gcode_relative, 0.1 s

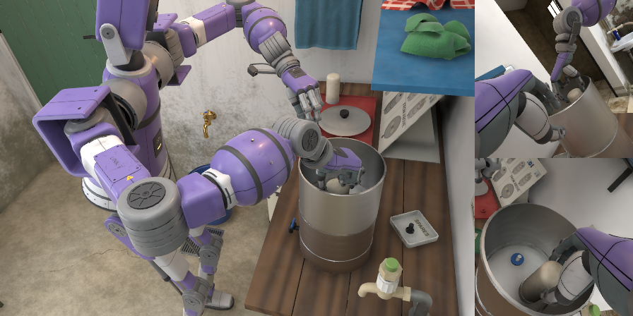R 531 -104 278, 0 0 -100, 82 57 0, 47, tips 15 17 124, 24 78 125, 7 80 125, -10 40 65. L 449 58 335, 31 -41 -86, -53 68 -51, 29, tips 15 -25 124, 24 -69 125, 6 -69 125, -10 -40 66. Base. Camera 538 -721 921, -26 70 -66, 96 25 -12

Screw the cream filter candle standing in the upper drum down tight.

T1 G91 G1 X-0.4 Y0.2 Z-0.2 A0.0 B0.1 C-10.4 S29.6
T1 M100 (ring) 0.0 0.0 -1.5
T2 G91 G1 X0.0 Y0.0 Z0.0 A0.0 B0.0 C0.0 S29.0
